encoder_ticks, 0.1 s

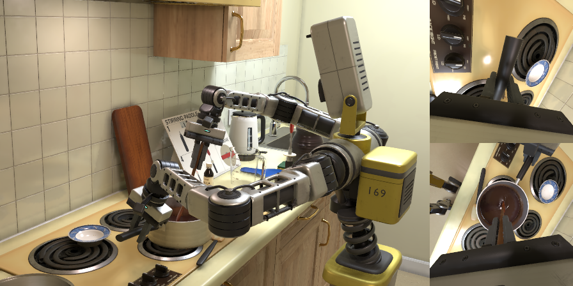R joints 105 -9 -83 63 -79 84 -61, 441 169 237, 8 28 -96, 69 68 25, 9. L joints 67 80 -68 109 -108 71 122, 465 402 93, 41 4 -91, 91 2 42, 23. Torso joints 466. Base. Camera -375 1341 673, 52 -81 -25, -83 -55 4
3246,1943,1108,2767,1151,3006,1352,9,2810,2961,1278,3292,819,2852,3438,23,466,0,0,2048

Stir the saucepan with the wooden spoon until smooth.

3254,1979,1108,2830,1161,3030,1382,0,2809,2962,1278,3291,820,2850,3440,17,466,0,0,2048
